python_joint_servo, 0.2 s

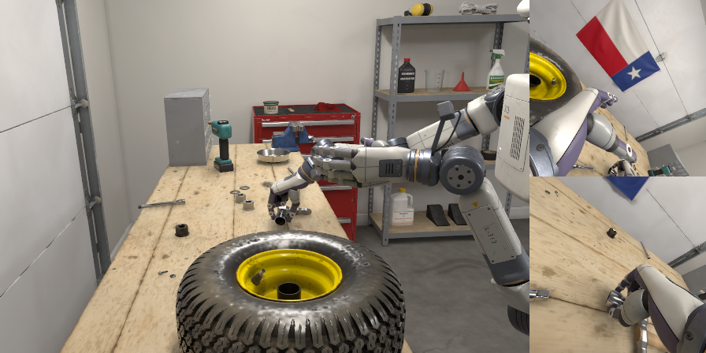R joints 56 19 -58 82 19 -74 52, 695 -86 30, 13 -2 -99, 99 -3 13, 17, tips 15 23 124, 15 66 126, 6 45 63, -10 43 56, -22 42 51. L joints 14 19 16 135 43 -62 89, 536 242 312, 59 -81 5, -81 -59 8, 96, tips 15 12 123, 21 -106 124, 4 -106 125, -13 -107 122, -28 -104 102. Torso joints 730. Base. Camera 564 1111 511, 14 -95 -29, -99 -14 -2
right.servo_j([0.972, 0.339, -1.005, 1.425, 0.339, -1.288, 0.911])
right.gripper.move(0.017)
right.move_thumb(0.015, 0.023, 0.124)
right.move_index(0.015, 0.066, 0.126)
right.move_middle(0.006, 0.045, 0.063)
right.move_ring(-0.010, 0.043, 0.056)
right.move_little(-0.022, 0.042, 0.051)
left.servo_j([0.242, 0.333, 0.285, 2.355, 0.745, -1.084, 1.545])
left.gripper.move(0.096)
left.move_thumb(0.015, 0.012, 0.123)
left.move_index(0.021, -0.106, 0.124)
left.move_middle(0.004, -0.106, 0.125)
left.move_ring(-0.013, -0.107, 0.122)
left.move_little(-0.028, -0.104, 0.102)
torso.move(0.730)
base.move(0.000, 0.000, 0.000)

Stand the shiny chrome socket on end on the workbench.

right.servo_j([1.008, 0.324, -1.072, 1.418, 0.299, -1.329, 0.824])
right.gripper.move(0.002)
right.move_thumb(0.016, 0.036, 0.121)
right.move_index(0.017, 0.054, 0.122)
right.move_ring(-0.011, 0.044, 0.055)
right.move_little(-0.021, 0.041, 0.051)
left.servo_j([0.241, 0.333, 0.285, 2.356, 0.746, -1.084, 1.545])
